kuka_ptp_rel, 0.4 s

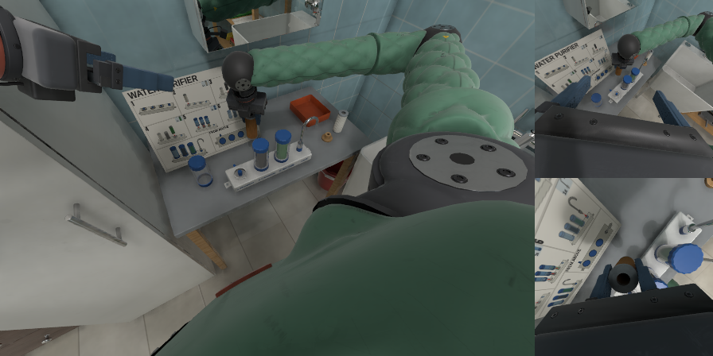R joints 72 69 -80 134 65 -97 -65, 584 -347 188, 18 -22 -96, -78 -62 0, 38. L joints 115 42 -89 144 76 -44 -128, 463 -76 504, 30 -75 -59, -93 -38 0, 110. Torso joints 719. Camera 117 -46 665, 43 -34 -84, -62 -79 0

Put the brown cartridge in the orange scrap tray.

R: PTP_REL {A1 -0.21, A2 7.49, A3 -0.66, A4 -5.51, A5 -0.48, A6 7.58, A7 -13.83}
R: GRIP(0.1)
L: PTP_REL {A1 -0.12, A2 0.11, A3 -0.08, A4 0.05, A5 -0.13, A6 0.06, A7 -0.05}
SET_torso({t1 1.0})
